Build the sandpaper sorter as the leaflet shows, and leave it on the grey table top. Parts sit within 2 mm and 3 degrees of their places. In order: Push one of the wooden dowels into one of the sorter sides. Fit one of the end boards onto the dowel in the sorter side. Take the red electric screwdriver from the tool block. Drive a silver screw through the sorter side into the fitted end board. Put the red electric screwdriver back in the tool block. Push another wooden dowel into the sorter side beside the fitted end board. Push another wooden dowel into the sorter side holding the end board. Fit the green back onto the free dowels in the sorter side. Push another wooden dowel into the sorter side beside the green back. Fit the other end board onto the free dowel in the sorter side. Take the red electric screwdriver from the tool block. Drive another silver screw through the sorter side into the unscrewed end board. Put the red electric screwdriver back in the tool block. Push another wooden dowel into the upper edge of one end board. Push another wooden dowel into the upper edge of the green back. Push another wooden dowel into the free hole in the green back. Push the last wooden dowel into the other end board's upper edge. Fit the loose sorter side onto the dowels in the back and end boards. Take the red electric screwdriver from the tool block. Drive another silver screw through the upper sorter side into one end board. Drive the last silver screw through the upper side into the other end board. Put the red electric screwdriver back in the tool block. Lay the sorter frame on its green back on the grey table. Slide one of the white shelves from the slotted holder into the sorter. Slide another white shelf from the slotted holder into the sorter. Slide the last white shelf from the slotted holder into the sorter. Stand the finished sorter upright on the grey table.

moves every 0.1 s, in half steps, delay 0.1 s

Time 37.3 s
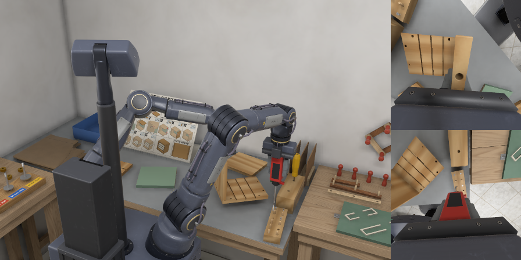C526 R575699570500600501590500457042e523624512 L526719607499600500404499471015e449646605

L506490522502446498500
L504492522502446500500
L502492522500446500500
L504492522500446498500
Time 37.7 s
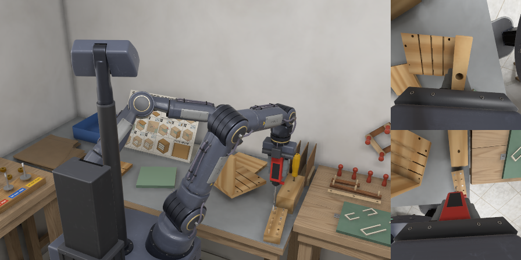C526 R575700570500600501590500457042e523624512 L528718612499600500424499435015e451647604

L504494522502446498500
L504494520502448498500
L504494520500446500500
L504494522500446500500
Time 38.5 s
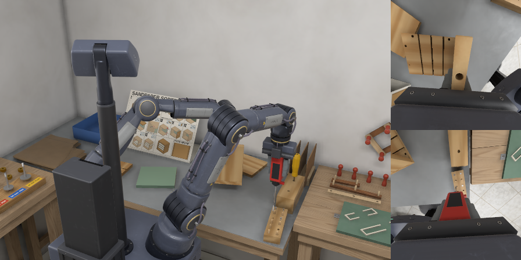C526 R575700570500600501590500457042e523624512 L530717622500600499501499400015e455650603

L504498522502446500500
L504502522502446500500
L504502524502446500500
L504504524502448500500
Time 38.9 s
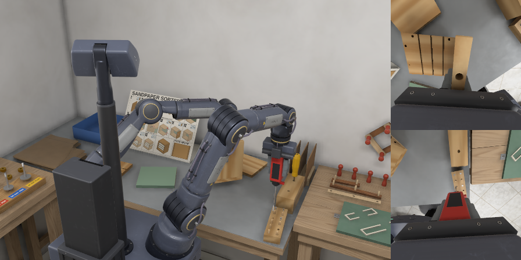C526 R575700570500600501590500457042e523624512 L532718627499600499541500409015e458653602

L502508522502448500500
L502512520502446500500
L502516520502446500500
L502520518502448500500
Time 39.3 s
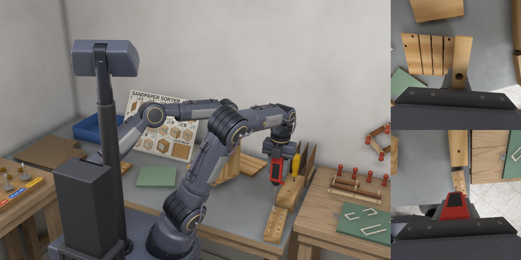C526 R575700570500600501590500457042e523624512 L533721631499600499570500429015e461657603

L501524512502452500500
L499526506502462500500
L498524502500478500500
L496524500500490500500
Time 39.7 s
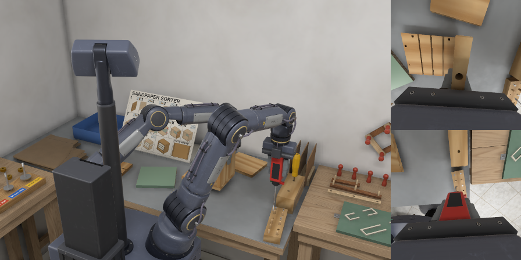C526 R575700570500600501590500457042e523624512 L534727633500600500589500454015e462659603

L496522500
L496510500
hold
hold
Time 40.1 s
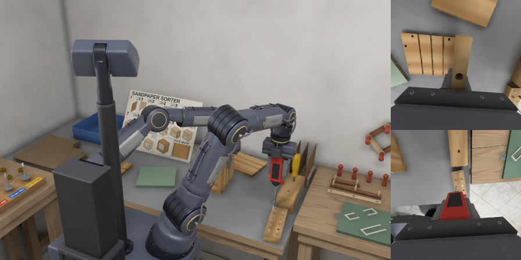C526 R575700570500600501590500457042e523624512 L534731634500600500590500456015e462660604

R480506526505516516500 L481476508493500485500
R462514553511532531500 L463450515485500467500
R452518570512546545500 L448432525478498456500e374422557
R448516573513552553500e551524536 L442430525478500452500
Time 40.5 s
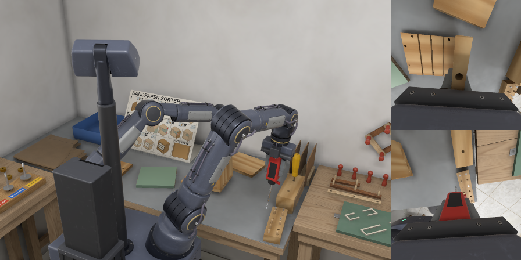C526 R570702577486599507581516444042e529626517 L529724636514599493589484457015e447648610

R452516568509554557500 L436436528476500452500
R453512562503552562500 L432442530476500452500
R455508560497548562500 L426452532476500452500
R457508560493546565500 L423460535476500454500
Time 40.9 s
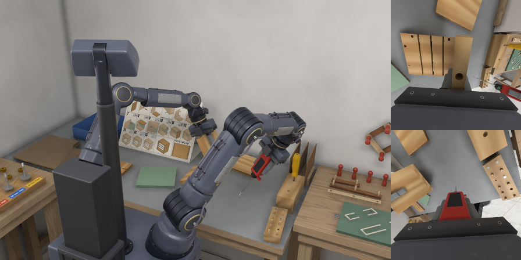C526 R560706592450583524539546420042e539632525 L516711642547585477577448463015e418641620

R459508558490542567500 L421470537476498454500
R459506556486536567500 L419478537476498456500
R457504556482532572500 L415488537476500456500
R457504558480528572500 L413498540478500456500
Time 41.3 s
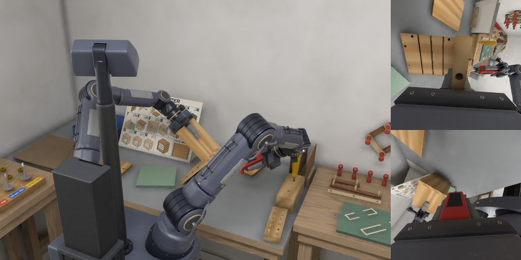C526 R550708606421549537484542411042e550642533 L497704651576554463548416476015e394647627

R455506562478522574500 L413508540478498456500
R451504564476516572500 L415516539476498458500
R447502561477510564500 L421522537479500462500
R442500553482504550500 L428524532481500467500
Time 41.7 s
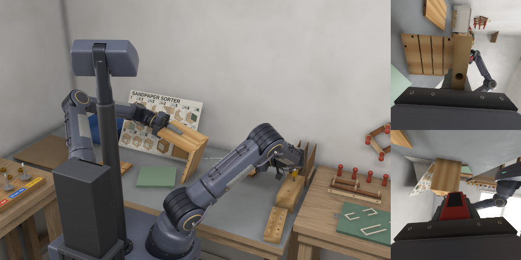C526 R540709620410511543458510410042e558655543 L479706660588518457516402491015e377663635

R447500539491502531500 L442524525486498473500
R456498524 L457520518490498481500
R475496508 L479510508495498492500
R490498501 L492504501
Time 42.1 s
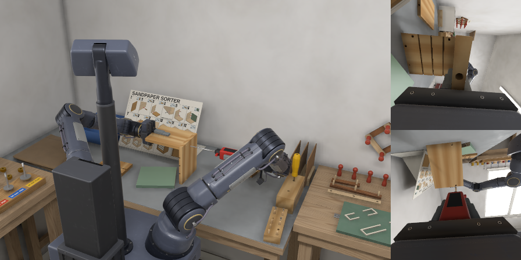C526 R531710626410501543457500410042e559658547 L470710664590499456499400500015e371675638

R500498498
R500498498500500500500
hold
R492494503500500498500 L500500498498500504500
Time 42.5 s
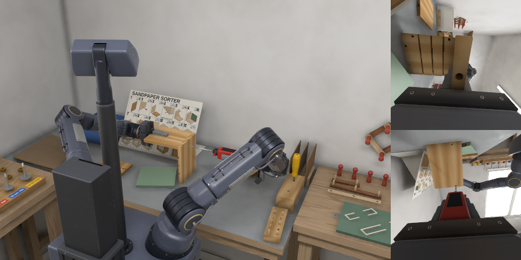C526 R531710626410501543457500410042e559658547 L470710664590499456499400500015e370675638

R483492510
R477492512500500498500
R475496510
R477498508
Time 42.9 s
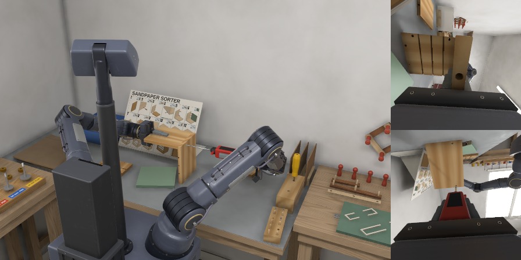C526 R526709629410502543457500410042e557657548 L470710664590499456499400501015e371675638

R477498508
R481498508 L506500496
R482498506 L511500493
R482498506 L517500490
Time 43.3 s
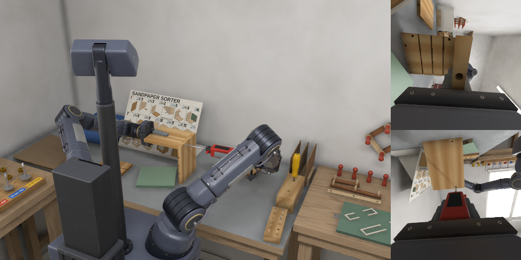C526 R523709631410503543457500410042e557656549 L470710664590499456499400501015e371675638

R479496508 L521500488
R477496508 L523500486
hold
hold
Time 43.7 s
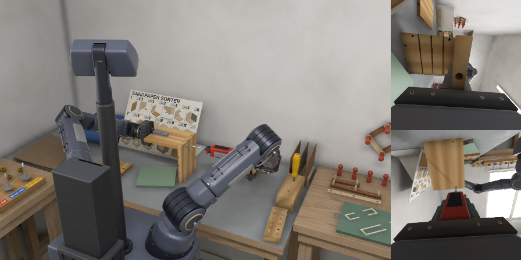C526 R523709631410503543457501410042e557656549 L470710664590499456499400501015e371675638

hold
hold
hold
hold
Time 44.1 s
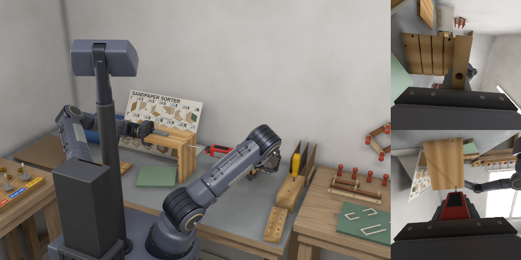C526 R523709631410502543457501410042e557656549 L470710664590499456499400501015e371675638

R477498508
R473498510
R471498513
R469496513
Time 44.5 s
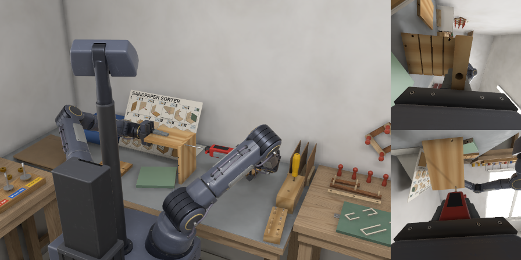C526 R522709631410502543457501410042e557657550 L470710664590499456499400501015e371675638

R471496513 L525500484
R471496513
R469498513
R469498513
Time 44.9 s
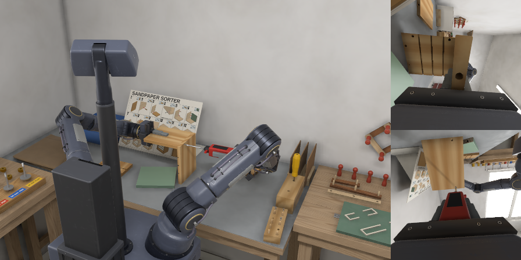C526 R522709631410502543458501409042e556657550 L470710665590498456499400501015e371676638

R469498513
hold
hold
hold
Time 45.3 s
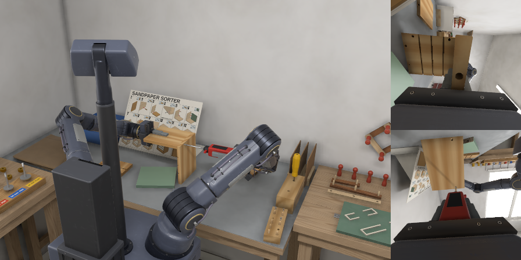C526 R521709631410502543457501410042e556657550 L470710665590498456499400501015e371676638

hold
hold
hold
hold
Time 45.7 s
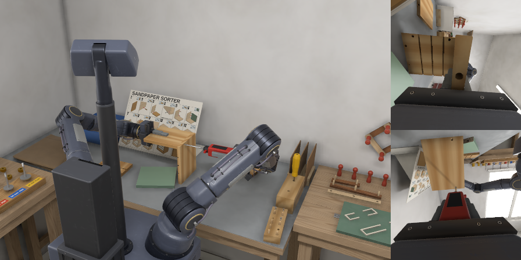C526 R521709632410502543457501410042e556657550 L470710665590498456499400501015e371676638

R471496511
R469496513
R469498513
R469498513
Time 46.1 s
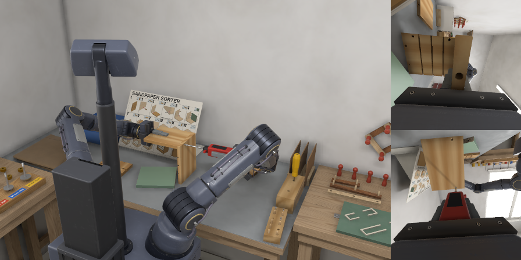C526 R520709632410502543457501410042e556657550 L470710665590498456499400501015e371676638

R469498513
R467496513
hold
R467498513
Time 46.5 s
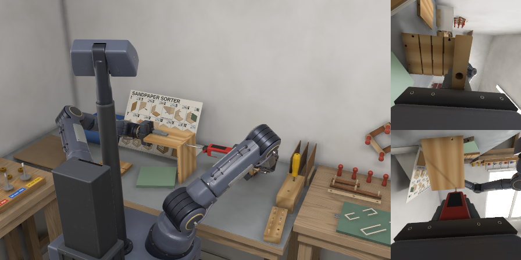C526 R520709632410502543457501410042e556656550 L470711665590498456498400501015e371676638

R467498513
hold
R467498513
hold
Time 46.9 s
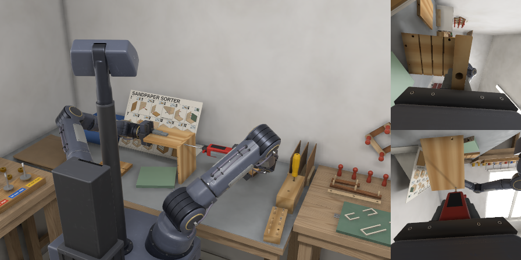C526 R520709632410501543457501410042e556657551 L470711665590498456498400501015e371676638

R467498513
R467496513
R467496513
R467498513
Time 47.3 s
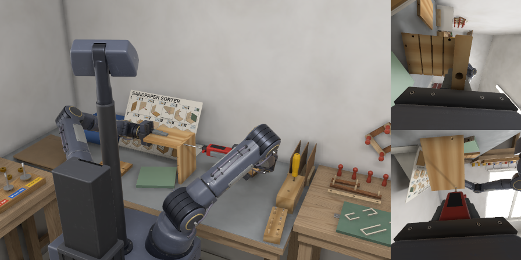C526 R519709632410502543457502410042e556656551 L470711665590498456498400501015e371676638

R467498513
R467498513
hold
R467498513
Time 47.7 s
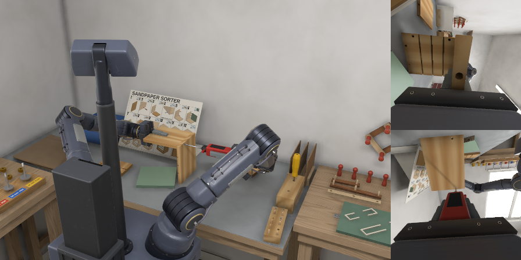C526 R519709633410501543457502410042e556657551 L469711665590498456498400501015e371676638

R465498513
hold
hold
R467498513
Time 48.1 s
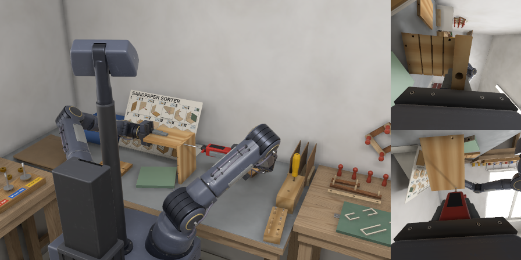C526 R519709633410501543457502410042e556657551 L469711665590498456498400501015e371676638

hold
hold
hold
hold
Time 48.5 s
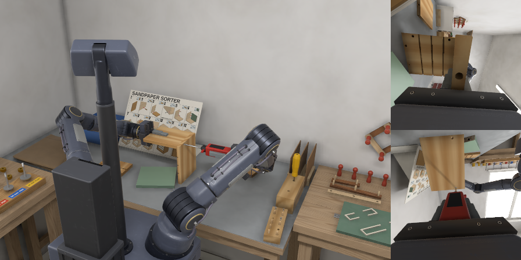C526 R518709633410501543457502410042e556657551 L470711665590498456498400501015e371676638

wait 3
R467498513
hold
hold
R486496503 L517498485
R507494493 L505498490
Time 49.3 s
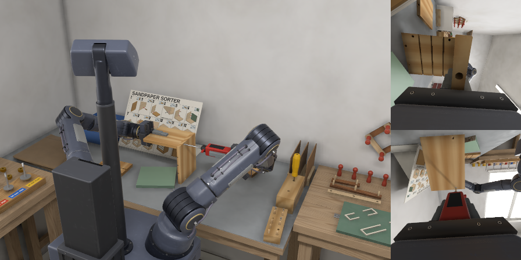C526 R518709633409501542458503410042e556656551 L470711665590498456498400501015e371676638

R531494483 L503500492
R550494474500502496500 L502500496
R573492464510500473500
R585486459518494450500 L500498496
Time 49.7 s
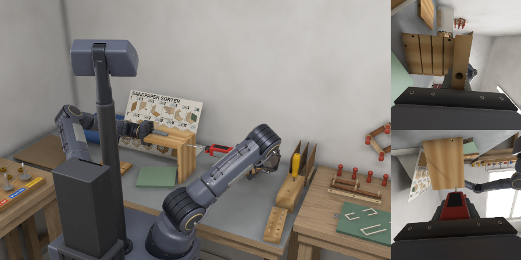C526 R528708628410508543457506410042e556654547 L470710664590499457499400501015e370675637

R587480460523490436500 L502478496502500502500
R579480463522486432500 L503456492510500503500
R575478463522480430500 L512444479534502499500
R571480466522474432500 L521454466556506497500
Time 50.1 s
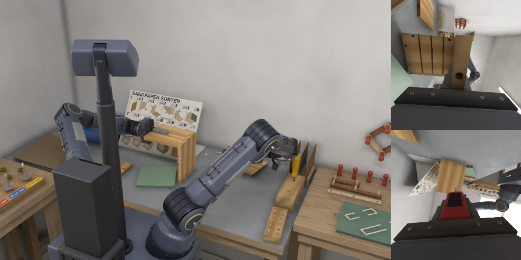C526 R544705621417540540474535410042e551645540 L471705663590505457502400494015e371667634

R570482468518470434500 L527466464564510497500
R570482468514468435500 L529476463564512499500
R570480468512462435500 L527482462566514498500
R570480468509458437500 L525486462564518499500
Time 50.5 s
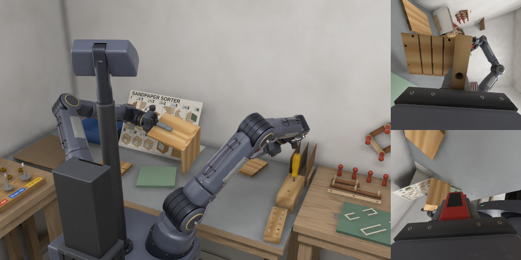C526 R560701614438572530516549414042e546640538 L477699656587526458500415448015e373656628

R572480468505456439500 L523490466564522499500
R575478465501454442500 L523494466562524501500
R579476463497450444500 L521496466560526501500
R585476463491448445500 L521496466560532501500
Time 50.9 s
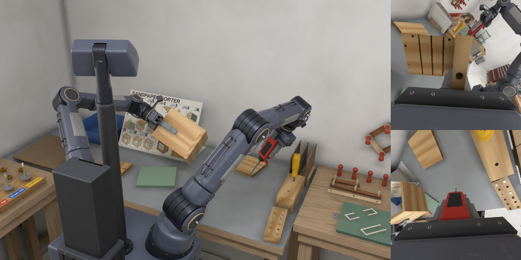C526 R576697607467593516562534429042e543637539 L482698648580547461489448415015e376648624

R589486460488450449500 L519498468560534503500
R583500463486456457500 L520502470556536503500
R554518475490472473500 L518502470555540505500
R519530490 L518506470553540506500
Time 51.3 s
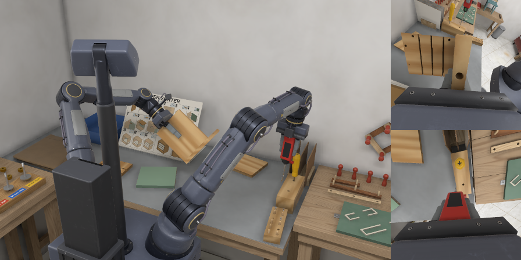C526 R595697600499600501589501455042e542637540 L487699641565568467462492408015e383643621

R502522496500498498500 L518508470551542506500
L517510468551548506500
L516514473547548508500
L516518473545550510500
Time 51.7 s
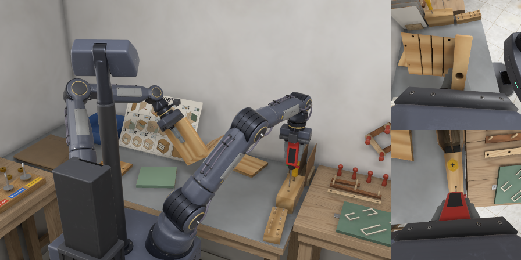C526 R595700599500600501590500456042e543637540 L491702636552581474436517425015e390640620

L514522475541552511500
L512524475537556513500
L510530479533556513500
L508534481533556513500
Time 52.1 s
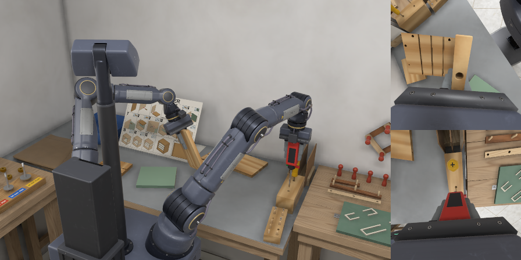C526 R595700599500600501590500456042e543637540 L494707630534593483410526464015e401640621

L505540484529558516500
L503542486526558518500
L501550490524560520500
L499552494520558520500
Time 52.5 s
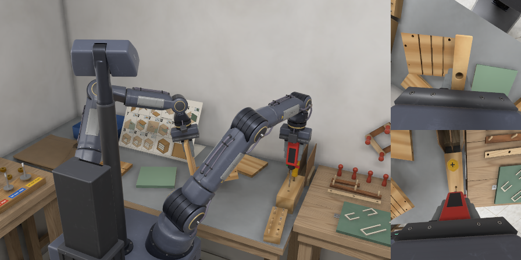C526 R595700599500600501590500456042e543637540 L496717628514599493402515511015e413644624

L498548496513548517500
L496542498509534511500e529526516
R496496498 L494536499504518506500
L496526498500506500500
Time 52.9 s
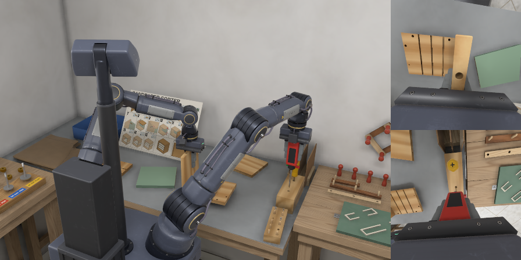C526 R595700599500600501590500456042e543637540 L496728627500600500410500543015e420649626

L498512498
hold
hold
hold
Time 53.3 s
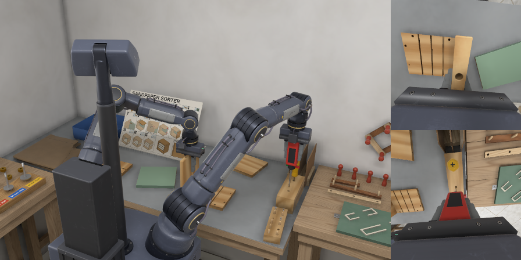C526 R595700599500600501590500456042e543637540 L496731627500600500410500544015e420649627

R498508500
R498520500500498498500
R498526498
R496526498
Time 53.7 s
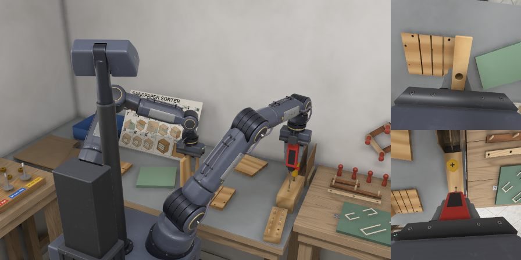C526 R596704599501600501590500457042e543638540 L496731627500600500410500544015e420649627

R496538498
R496550498
R498564498
R500580500
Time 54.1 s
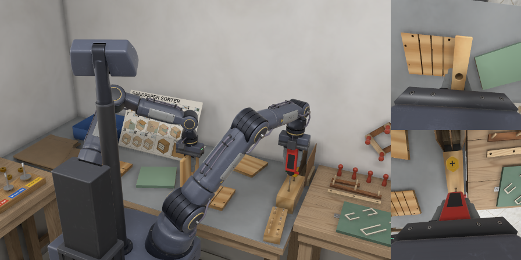C526 R595709599502600501590499457042e544638540 L495731627501600500410501543015e420649627

R504574502
R498518500500500500522 L498500498500500500515
R496500498
hold
